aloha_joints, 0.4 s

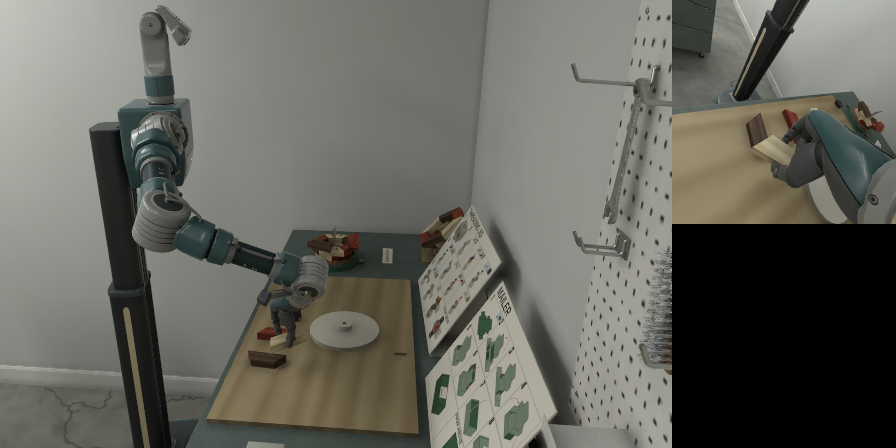R joints 24 74 -47 79 112 -85 -124, 351 -426 951, 1 -1 -100, -44 90 -1, 17, tips 15 25 124, 15 68 125, 7 45 62, -10 42 56, -22 42 51. Torso joints 871. Base. Camera 335 -1541 1648, 12 93 -35, 99 -12 0
[0.424, 1.300, -0.819, 1.376, 1.950, -1.482, -2.172, 0.18, 0.015, 0.025, 0.124, 0.015, 0.068, 0.125, 0.007, 0.045, 0.062, -0.010, 0.042, 0.056, -0.022, 0.042, 0.051, 0.871, 0.000, 0.000, 0.000]

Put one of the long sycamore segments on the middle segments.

[0.499, 1.179, -0.814, 1.531, 1.858, -1.443, -1.881, 0.02, 0.016, 0.040, 0.120, 0.017, 0.053, 0.121, 0.007, 0.045, 0.062, -0.011, 0.042, 0.056, -0.021, 0.041, 0.052, 0.871, 0.000, 0.000, 0.000]
